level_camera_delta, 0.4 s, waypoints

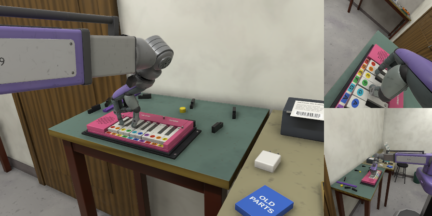R -127 307 678, -2 100 -3, -84 0 55, 12, tips 13 23 122, 17 66 122, 7 34 78, -8 29 70, -17 31 63. Base. Camera 1214, -3 37 93, 100 7 0

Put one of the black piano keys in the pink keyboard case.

R504494502499503499499t502505500i498504501m500502509r499502507l499502508 B499500500
